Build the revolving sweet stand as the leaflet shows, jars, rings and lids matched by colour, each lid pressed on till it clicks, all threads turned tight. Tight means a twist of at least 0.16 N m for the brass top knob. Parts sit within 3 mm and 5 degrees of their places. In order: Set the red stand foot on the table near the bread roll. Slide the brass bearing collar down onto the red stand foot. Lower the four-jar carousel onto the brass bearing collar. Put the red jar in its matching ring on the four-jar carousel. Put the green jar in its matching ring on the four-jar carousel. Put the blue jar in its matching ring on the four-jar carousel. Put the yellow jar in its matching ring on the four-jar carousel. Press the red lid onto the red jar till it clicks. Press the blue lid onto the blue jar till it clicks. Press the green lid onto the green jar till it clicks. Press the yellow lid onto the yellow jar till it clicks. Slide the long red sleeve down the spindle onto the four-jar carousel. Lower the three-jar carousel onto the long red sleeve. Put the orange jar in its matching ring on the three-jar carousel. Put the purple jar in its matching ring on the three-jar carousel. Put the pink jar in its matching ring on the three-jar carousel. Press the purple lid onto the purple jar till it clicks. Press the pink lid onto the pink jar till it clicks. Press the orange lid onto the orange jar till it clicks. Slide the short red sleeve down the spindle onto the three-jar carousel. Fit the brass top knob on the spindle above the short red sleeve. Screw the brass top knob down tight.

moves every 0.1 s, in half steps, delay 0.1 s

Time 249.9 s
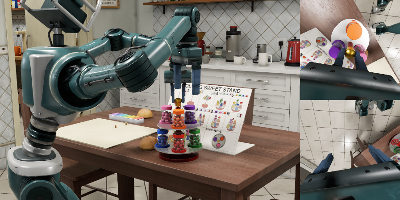C510 R527548574499600500462499592110e492525515 L527580695500600500401500513030e461516730

L500500500500612500500e503512503
L500500500500614500500
L500500500500614500500
L500500500500614500500e501512504
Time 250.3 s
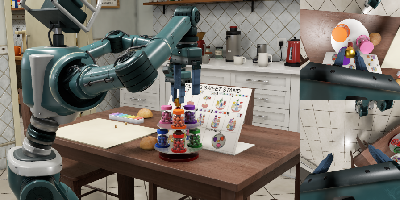C510 R527548574499600500462499592110e492525515 L527580695500600500443500582030e462519731

L500500500502608500500
L500500500502582500500
L500500500500554500500
L500500500502540500500
